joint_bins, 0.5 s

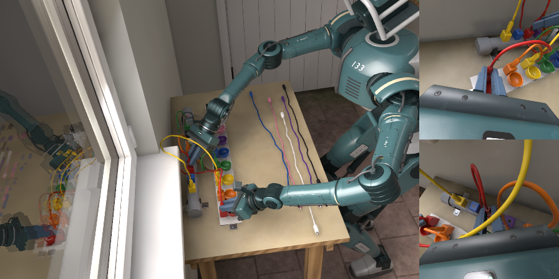R joints 87 -5 -104 42 -97 35 21, 697 96 92, 59 39 -71, 56 -83 0, 11. L joints 89 62 -114 92 -90 9 -1, 601 291 57, 71 -42 -56, -50 -87 1, 11. Torso joints 301. Base. Camera 604 1211 1182, 1 -74 -67, -99 9 -11

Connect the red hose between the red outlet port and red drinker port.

115 112 135 93 142 135 98 0 126 127 130 125 136 128 120 0 128 128 128 128
